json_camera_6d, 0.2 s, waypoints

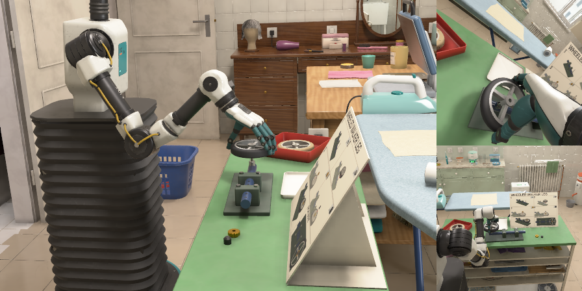R 98 8 1643, 5 96 28, 95 4 -32, 96, tips 16 -22 118, 22 113 119, 4 111 125, -12 107 122, -28 103 103. Base. Camera 588, -4 -96 -29
{"arm": {"position": [0.098, 0.008, 1.643], "rotation": [0.322, -0.283, 0.903, 0.945, 0.043, -0.323], "gripper": 0.096, "thumb": [0.016, -0.022, 0.118], "index": [0.022, 0.113, 0.119], "middle": [0.004, 0.111, 0.125], "ring": [-0.012, 0.107, 0.122], "little": [-0.028, 0.103, 0.103]}, "base": [0.000, 0.000, 0.000]}

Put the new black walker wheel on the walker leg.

{"arm": {"position": [0.099, 0.024, 1.648], "rotation": [0.322, -0.284, 0.903, 0.945, 0.043, -0.323], "gripper": 0.096, "thumb": [0.012, -0.007, 0.122], "index": [0.020, 0.091, 0.125], "middle": [0.005, 0.091, 0.127], "ring": [-0.011, 0.100, 0.123], "little": [-0.028, 0.104, 0.103]}, "base": [0.000, 0.000, 0.000]}
